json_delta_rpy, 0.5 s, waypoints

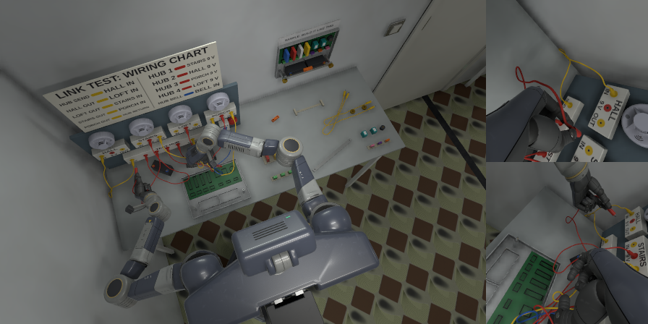R 534 122 218, -1 -17 -98, 9 98 -17, 13, tips 17 27 106, 18 67 108, 6 43 74, -10 40 66, -22 39 60. L 573 402 231, 100 0 1, -1 -55 84, 0, tips 15 -38 125, 16 -55 126, 6 -45 63, -10 -43 56, -22 -42 51. Base. Camera 17 76 1474, 34 -10 -93, -34 -94 -3

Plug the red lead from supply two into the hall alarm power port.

{"right": {"position": {"x": 0.1, "y": -0.5, "z": -0.3}, "thumb": {"thumb_x": 0.0, "thumb_y": -0.1, "thumb_z": 0.0}, "index": {"index_x": 0.0, "index_y": -0.1, "index_z": -0.3}, "middle": {"middle_x": 0.0, "middle_y": 0.0, "middle_z": 0.1}, "ring": {"ring_x": -0.1, "ring_y": -0.1, "ring_z": -0.7}, "little": {"little_x": 0.3, "little_y": 0.0, "little_z": -0.7}}, "left": {"position": {"x": 30.5, "y": 83.7, "z": -8.4}, "rotation": {"roll": 11.5, "pitch": -1.3, "yaw": 2.4}, "grip": 0.01, "thumb": {"thumb_x": 1.5, "thumb_y": -8.9, "thumb_z": -2.7}, "index": {"index_x": 2.1, "index_y": 10.2, "index_z": -2.8}, "middle": {"middle_x": 0.0, "middle_y": 0.1, "middle_z": -0.2}, "ring": {"ring_x": -0.2, "ring_y": -0.3, "ring_z": -0.2}, "little": {"little_x": 0.5, "little_y": 0.4, "little_z": 0.0}}, "base": {"forward": 0.1, "left": 0.0, "turn_left": 0.0}}
